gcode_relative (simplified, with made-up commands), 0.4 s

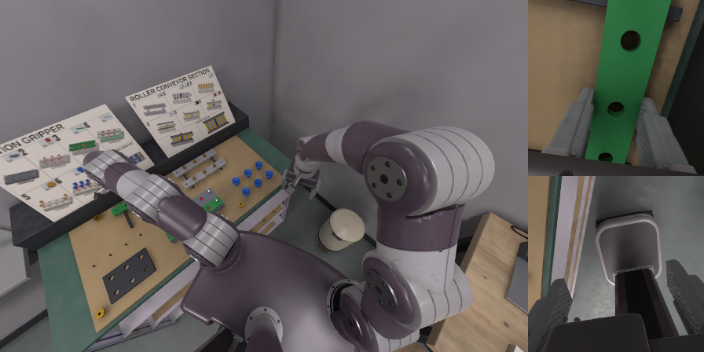R 348 36 1062, 0 0 -100, 0 -100 0, 94. L 133 721 885, 0 -1 -100, 43 90 -1, 42. Base. Camera 6 31 1631, 51 21 -83, 38 -92 0

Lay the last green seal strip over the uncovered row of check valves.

T1 G91 G1 X0.0 Y0.3 Z0.0
T2 G91 G1 X5.1 Y-37.0 Z45.0 A0.0 B0.0 C0.0 S31.7
